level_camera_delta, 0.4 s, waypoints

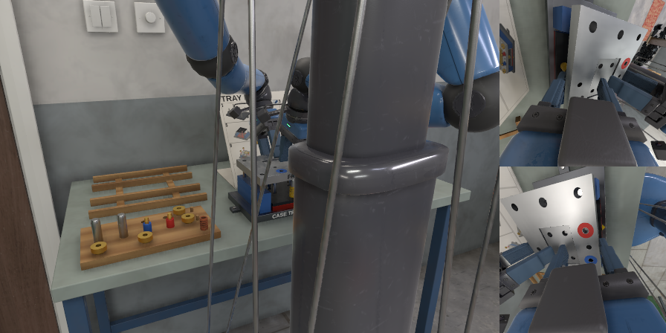R 101 261 809, -9 97 23, 39 25 -89, 61. L 61 268 900, 21 86 -46, 34 -51 -79, 61. Base. Camera 384, 0 31 95, 100 1 0

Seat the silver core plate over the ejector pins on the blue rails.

R497499506503500502499 L502502496498500499498 B500500500
